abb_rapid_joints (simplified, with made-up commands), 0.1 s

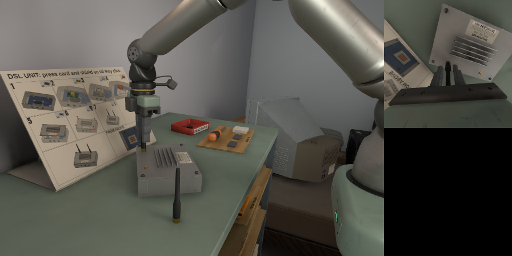R joints -20 43 -20 82 16 58 115, 635 77 93, 0 0 -100, -88 48 0, 25. Torso joints 476. Base. Camera 228 651 322, 39 -88 -28, -91 -42 4
MoveAbsJ [-20.4,43.2,-20.5,82.2,16.5,57.6,114.7], v10, fine, tool0;
g_MoveTo 24.5;
Set_torso [475.8];
Set_base [0.0,0.0,0.0];

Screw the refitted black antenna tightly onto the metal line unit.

MoveAbsJ [-16.2,42.3,-13.8,82.3,11.0,56.8,89.4], v300, fine, tool0;
